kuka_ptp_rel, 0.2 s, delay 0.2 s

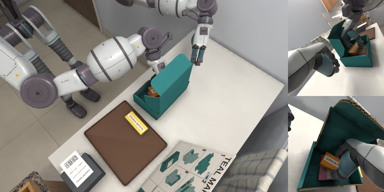R joints 70 6 -66 83 11 -102 87, 753 110 73, -1 -1 -100, 86 -51 0, 52, tips 21 20 153, 29 92 155, 5 93 154. L joints 53 29 -9 71 83 -78 -65, 815 293 112, 17 -33 -93, -41 83 -37, 0, tips 21 -50 153, 30 -64 155, 6 -63 154. Torso joints 515. Base. Camera 915 -289 820, -25 37 -89, 83 55 0

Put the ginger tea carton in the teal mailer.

R: PTP_REL {A1 -0.26, A2 -0.11, A3 -0.30, A4 -0.54, A5 -0.19, A6 0.60, A7 0.27}
R: GRIP(37.4)
L: PTP_REL {A1 -0.04, A2 0.01, A3 0.01, A4 0.05, A5 0.01, A6 0.00, A7 0.01}
L: GRIP(0.6)
